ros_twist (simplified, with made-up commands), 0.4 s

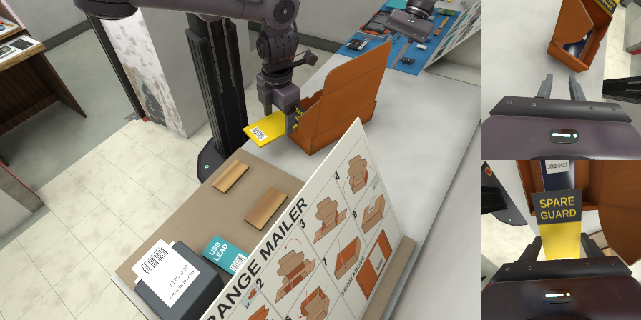R 433 -107 105, 0 0 -100, 100 -3 0, 79. L 458 254 127, 4 -61 -79, -89 -38 25, 32. Base. Camera 877 -444 627, -58 28 -77, 55 83 -11

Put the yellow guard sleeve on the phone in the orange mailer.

right_twist: {linear: {x: 0.013, y: 0.251, z: -0.004}, angular: {x: 0.00, y: 0.00, z: 0.00}}
right_gripper: {position: 0.077}
left_twist: {linear: {x: 0.000, y: 0.001, z: 0.000}, angular: {x: 0.00, y: 0.00, z: 0.00}}
left_gripper: {position: 0.032}
cmd_vel: {linear: {x: 0.000, y: 0.000}, angular: {z: 0.000}}
